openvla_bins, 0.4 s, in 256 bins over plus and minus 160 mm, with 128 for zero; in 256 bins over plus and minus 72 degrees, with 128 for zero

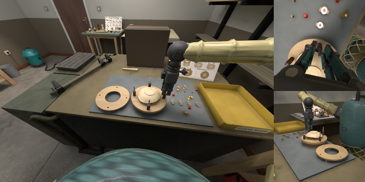R 177 -2 556, 0 72 69, -14 69 -71, 25. Camera 516, 0 -73 -69

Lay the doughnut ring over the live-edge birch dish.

76 88 110 128 116 118 97
